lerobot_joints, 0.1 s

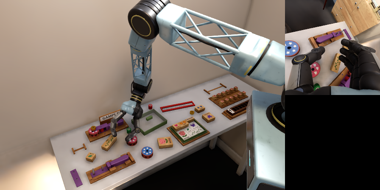R joints 12 74 -22 93 -102 -73 68, 673 -102 113, 12 76 -64, 87 23 43, 47, tips 0 -36 176, 30 34 178, 0 34 178, -30 34 178. Torso joints 777. Base. Camera 302 582 915, 29 -76 -59, -94 -35 0
{"j1.pos": 11.8, "j2.pos": 73.9, "j3.pos": -21.6, "j4.pos": 92.6, "j5.pos": -102.2, "j6.pos": -73.2, "j7.pos": 67.7, "grip.pos": 31, "thumb_x.pos": 0.0, "thumb_y.pos": -36.4, "thumb_z.pos": 176.1, "index_x.pos": 30.3, "index_y.pos": 34.2, "index_z.pos": 178.1, "middle_x.pos": 0.0, "middle_y.pos": 33.9, "middle_z.pos": 177.8, "ring_x.pos": -30.3, "ring_y.pos": 34.1, "ring_z.pos": 178.1, "t1.pos": 777.5, "forward.pos": 0.0, "left.pos": 0.0, "turn_left.pos": 0.0}

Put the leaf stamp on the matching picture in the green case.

{"j1.pos": 8.6, "j2.pos": 75.6, "j3.pos": -20.8, "j4.pos": 85.9, "j5.pos": -104.3, "j6.pos": -74.3, "j7.pos": 72.3, "grip.pos": 31, "thumb_x.pos": 0.0, "thumb_y.pos": -37.0, "thumb_z.pos": 175.7, "index_x.pos": 30.3, "index_y.pos": 34.3, "index_z.pos": 178.0, "middle_x.pos": 0.0, "middle_y.pos": 34.0, "middle_z.pos": 177.8, "ring_x.pos": -30.3, "ring_y.pos": 34.3, "ring_z.pos": 178.1, "t1.pos": 777.4, "forward.pos": 0.0, "left.pos": 0.0, "turn_left.pos": 0.0}
